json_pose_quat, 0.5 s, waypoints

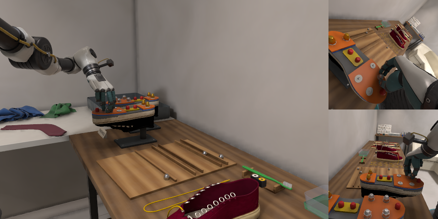R 573 -246 170, 0 0 -100, -54 -84 0, 15, tips 11 32 124, 24 63 125, 6 63 125, -10 40 63, -21 39 57. Base. Camera -403 -687 418, 95 20 -24, 21 -98 -1
{"arm": {"position": [0.573, -0.246, 0.170], "rotation": [0.001, 0.959, -0.284, 0.001], "gripper": 0.015, "thumb": [0.011, 0.032, 0.124], "index": [0.024, 0.063, 0.125], "middle": [0.006, 0.063, 0.125], "ring": [-0.010, 0.040, 0.063], "little": [-0.021, 0.039, 0.057]}, "base": [0.000, 0.000, 0.000]}

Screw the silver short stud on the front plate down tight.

{"arm": {"position": [0.574, -0.247, 0.170], "rotation": [0.000, 0.959, -0.285, 0.000], "gripper": 0.021, "thumb": [0.015, 0.030, 0.125], "index": [0.024, 0.065, 0.126], "middle": [0.006, 0.065, 0.125], "ring": [-0.010, 0.040, 0.066], "little": [-0.021, 0.039, 0.059]}}
